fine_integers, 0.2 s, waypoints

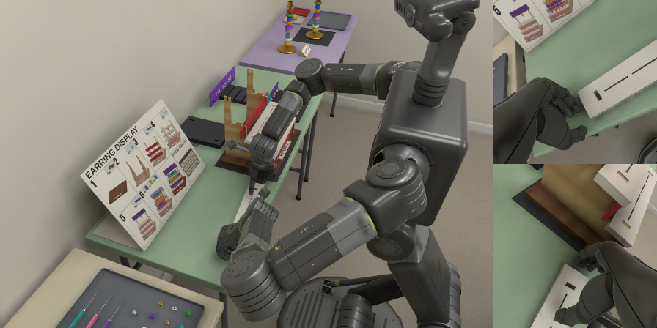R 421 -87 28, 7 27 -96, 14 -96 -26, 80, tips 15 -1 124, 21 94 125, 4 94 125, -12 95 121, -27 96 107. L 370 182 18, -15 -7 -99, -98 -10 15, 22, tips 15 -28 125, 21 -65 126, 4 -65 125, -13 -66 121, -27 -68 109. Base. Camera 78 832 977, 28 -70 -66, -93 -38 0
42138,-8745,2793,-28663,-1848,-1278,7999,1531,-91,12398,2091,9401,12527,385,9415,12517,-1212,9459,12138,-2743,9551,10679,37011,18178,1775,22256,-19955,-929,2175,1519,-2840,12453,2059,-6493,12569,367,-6537,12537,-1295,-6638,12142,-2744,-6771,10917,0,0,0

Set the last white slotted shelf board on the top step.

42147,-8437,2798,-28638,-1837,-1299,8009,1535,-103,12396,2086,9420,12525,390,9434,12517,-1207,9478,12136,-2731,9557,10690,37062,18111,1712,22254,-19957,-931,2176,1507,-2846,12455,2056,-6513,12573,368,-6530,12539,-1298,-6631,12145,-2737,-6755,10915,1,7,2
